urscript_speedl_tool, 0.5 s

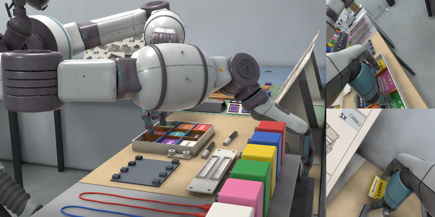R 283 386 997, 1 100 0, 96 -1 -27, 41, tips 21 16 153, 21 101 155, 8 54 89. L -24 357 1288, 16 98 -6, 35 0 94, 49, tips 22 -10 153, 21 -105 155, 9 -54 84. Base. Camera 406, 0 23 97, 100 2 0

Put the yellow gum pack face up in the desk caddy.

speedl(in_tool([0.001, 0.001, -0.064, 0.00, 0.00, 0.00]), a=5) # right
rq_move(201) # right
set_thumb([0.000, 0.004, -0.001]) # right
set_index([0.000, -0.004, 0.000]) # right
set_middle([0.000, 0.000, -0.013]) # right
speedl(in_tool([-0.015, 0.040, -0.056, -0.04, 0.02, -0.13]), a=5) # left
rq_move(147) # left
set_thumb([0.000, 0.000, 0.000]) # left
set_index([0.000, 0.000, 0.000]) # left
set_middle([0.000, -0.001, 0.011]) # left
set_base([0.000, 0.000, 0.000])
